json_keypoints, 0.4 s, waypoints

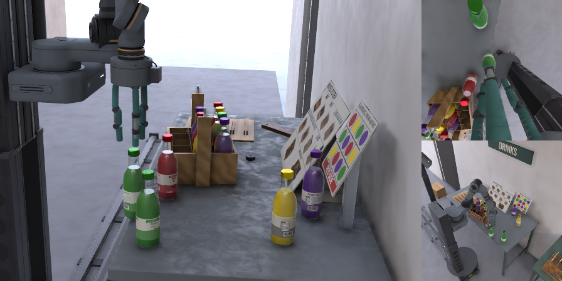R 333 -238 211, 0 1 -100, -55 -83 0, 50. Base. Camera 660 -1590 660, -9 95 -31, 99 11 3
{"arm": {"points": [333.9, -238.9, 330.9, 352.7, -208.8, 211.1, 314.1, -267.2, 210.8]}, "base": [0.0, 0.0, 0.000]}

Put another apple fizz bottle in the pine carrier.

{"arm": {"points": [336.6, -238.2, 281.9, 355.7, -208.3, 162.0, 316.7, -266.3, 161.7]}}
